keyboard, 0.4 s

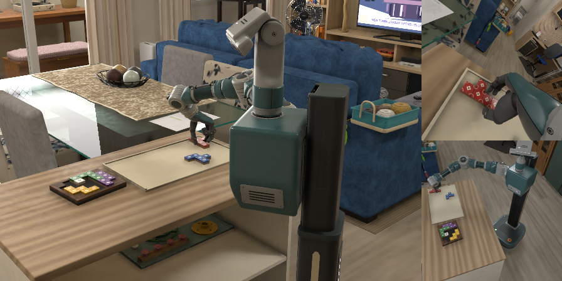R -40 755 2005, 0 100 -1, 83 0 56, 39, tips 15 20 124, 24 74 125, 6 74 125, -10 40 66, -22 39 60. Base. Camera 788, 0 35 94, 100 0 0

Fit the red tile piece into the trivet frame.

> d1 f4 x1 thumb 0 3 0 index 0 -2 0 middle 0 -3 0
